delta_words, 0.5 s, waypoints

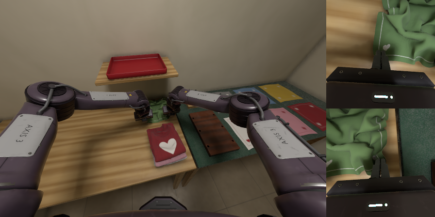R 45 600 534, -8 91 40, 98 0 20, 2. L -130 600 486, -10 91 40, 97 0 24, 1. Base. Head 0 45. Camera 643, 0 71 70, 100 0 0

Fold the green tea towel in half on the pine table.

R right 7 up 51 near 15 tipaway 6 tipleft 1 close 2 L left 15 up 50 near 14 tipaway 6 cw 1 tipleft 2 close 1 B500500500
